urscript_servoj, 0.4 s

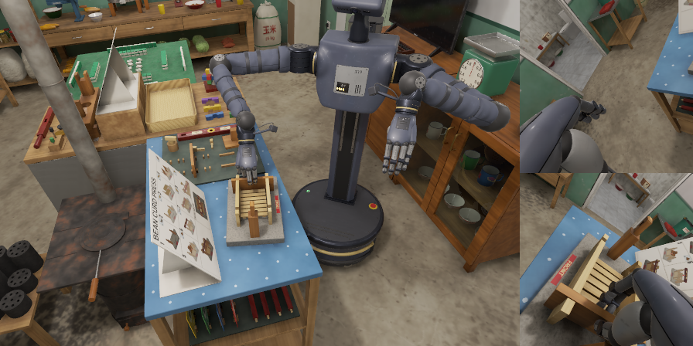R joints 93 64 -111 110 61 -39 38, 544 -257 95, 2 0 -100, 92 39 2, 10, tips 14 33 125, 24 58 126, 6 59 125, -10 43 56, -22 42 51. L joints 82 50 -58 118 63 -98 58, 520 200 297, 0 0 -100, -100 0 0, 96, tips 15 12 123, 21 -106 124, 4 -106 125, -13 -107 122, -28 -104 102. Torso joints 660. Base. Camera 1402 176 957, -68 -32 -65, -38 92 -5
servoj([1.6218, 1.1172, -1.9311, 1.9242, 1.0638, -0.6863, 0.6608]) # right
rq_move(227) # right
set_thumb([0.014, 0.033, 0.125]) # right
set_index([0.024, 0.058, 0.126]) # right
set_middle([0.006, 0.059, 0.125]) # right
set_ring([-0.010, 0.043, 0.056]) # right
set_little([-0.022, 0.042, 0.051]) # right
servoj([1.4291, 0.8746, -1.0162, 2.0626, 1.1072, -1.7094, 1.0202]) # left
rq_move(0) # left
set_thumb([0.015, 0.012, 0.123]) # left
set_index([0.021, -0.106, 0.124]) # left
set_middle([0.004, -0.106, 0.125]) # left
set_ring([-0.013, -0.107, 0.122]) # left
set_little([-0.028, -0.104, 0.102]) # left
set_torso([0.660])
set_base([0.000, 0.000, 0.0000])

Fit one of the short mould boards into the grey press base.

servoj([1.6674, 1.1271, -1.9399, 1.9426, 1.0984, -0.7075, 0.6474]) # right
rq_move(160) # right
set_thumb([0.015, 0.020, 0.124]) # right
set_index([0.024, 0.071, 0.126]) # right
set_middle([0.006, 0.072, 0.125]) # right
set_ring([-0.010, 0.042, 0.059]) # right
set_little([-0.022, 0.041, 0.054]) # right
servoj([1.4255, 0.8775, -1.0169, 2.0690, 1.1049, -1.7076, 1.0237]) # left
set_torso([0.662])
set_base([0.000, 0.000, 0.0001])
